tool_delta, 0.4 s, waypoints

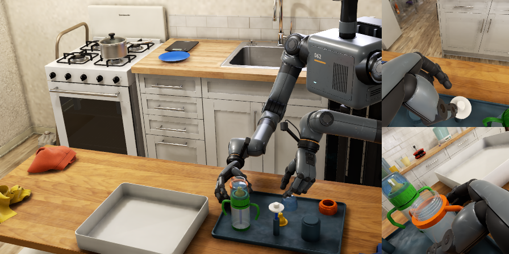R 93 958 1445, 35 42 -84, -92 0 -39, 77, tips 17 0 123, 28 93 125, 6 93 125, -17 93 121. L 231 849 1283, -52 85 2, -16 -11 98, 14, tips 17 -25 123, 25 -68 124, 6 -44 75, -13 -40 67. Base. Camera 1021, -3 43 90, 100 7 0

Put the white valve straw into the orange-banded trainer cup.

R500500500500500500484t500509500i500493500m500491500r500491500 L494500546500500500493t500495500i500504500m500499500r500500500 B500500500
